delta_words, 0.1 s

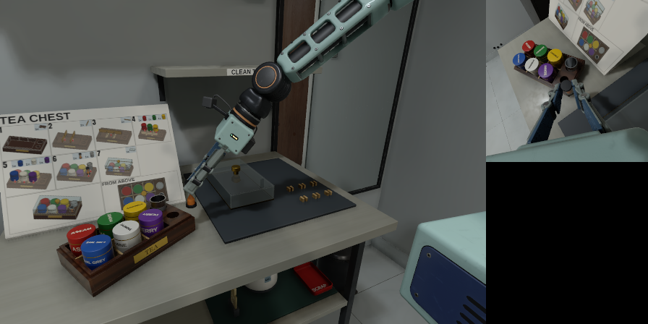R -114 266 558, -62 78 -3, -4 1 100, 25. Camera 393, 0 36 93, 100 0 0

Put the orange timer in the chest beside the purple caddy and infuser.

R left 33 down 1 near 10 ccw 3 close 5
